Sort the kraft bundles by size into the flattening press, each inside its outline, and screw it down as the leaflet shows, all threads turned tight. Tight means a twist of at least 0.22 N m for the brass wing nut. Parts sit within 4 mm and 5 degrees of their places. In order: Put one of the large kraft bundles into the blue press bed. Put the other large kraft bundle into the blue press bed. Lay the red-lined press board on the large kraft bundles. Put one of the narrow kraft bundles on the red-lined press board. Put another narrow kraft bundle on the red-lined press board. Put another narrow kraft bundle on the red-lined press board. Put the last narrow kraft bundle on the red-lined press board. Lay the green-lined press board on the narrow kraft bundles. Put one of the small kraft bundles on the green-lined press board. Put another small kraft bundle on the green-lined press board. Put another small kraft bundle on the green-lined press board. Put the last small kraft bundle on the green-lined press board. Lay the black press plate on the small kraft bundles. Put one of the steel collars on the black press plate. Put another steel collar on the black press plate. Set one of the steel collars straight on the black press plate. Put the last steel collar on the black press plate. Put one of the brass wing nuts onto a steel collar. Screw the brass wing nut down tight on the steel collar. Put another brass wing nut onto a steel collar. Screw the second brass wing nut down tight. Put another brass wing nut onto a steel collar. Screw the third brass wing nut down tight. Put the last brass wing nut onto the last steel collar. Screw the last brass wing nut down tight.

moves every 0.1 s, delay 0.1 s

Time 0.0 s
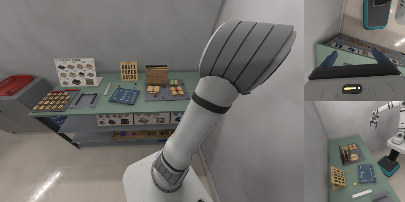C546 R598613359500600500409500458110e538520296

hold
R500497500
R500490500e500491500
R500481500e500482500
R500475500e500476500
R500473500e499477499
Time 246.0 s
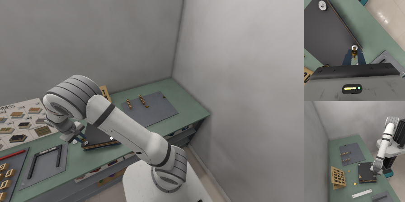C546 R389666324510599497467500406017e452550302

hold
R501509500
R501517500
R501521500
R500517501
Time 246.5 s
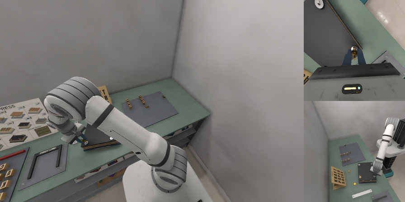C546 R389671324510599497467500406017e451551303

R500512500
R501509500
hold
R500504500
hold
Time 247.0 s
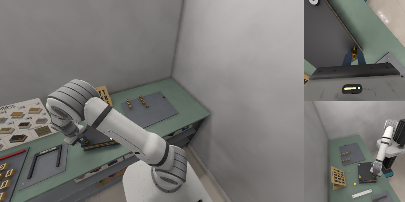C546 R389675324509600497467500406017e449554304

hold
R501503500500507500500
R500503500500514500500
R500503500500518500500
R500503500500518500500
R500503500500518500500
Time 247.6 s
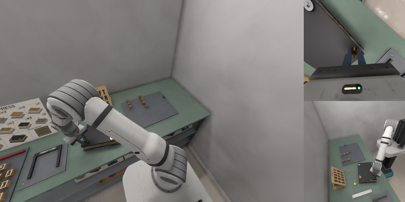C546 R389675324509600495453500412017e449554304

R500503500500518500500
R500503500500518500500
R500503500500518500500
R500503500500518500500
R500502500500517500500
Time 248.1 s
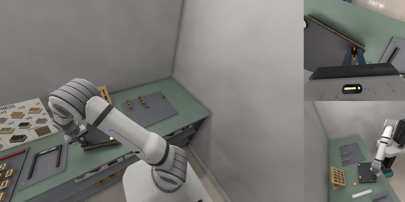C546 R389675324507600493428500430017e449554305

R500500500500512500500
R500498500
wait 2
R500499500
R500500500500500500521
hold
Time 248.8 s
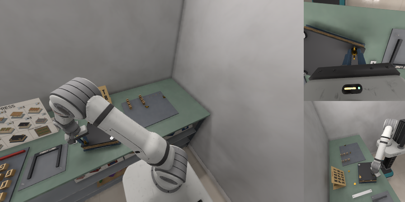C546 R389675323506600492418500443017e450553305

hold
hold
hold
hold
R501500498
R502500490502498501500
